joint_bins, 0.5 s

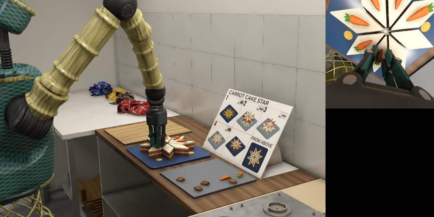R joints 147 21 17 124 -48 -37 27, 603 -197 70, 0 1 -100, 31 -95 0, 23. Torso joints 590. Base. Camera -272 -1744 677, 49 84 -25, 86 -51 -4

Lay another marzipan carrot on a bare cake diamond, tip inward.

135 141 126 123 128 113 114 52 128 128 128 128
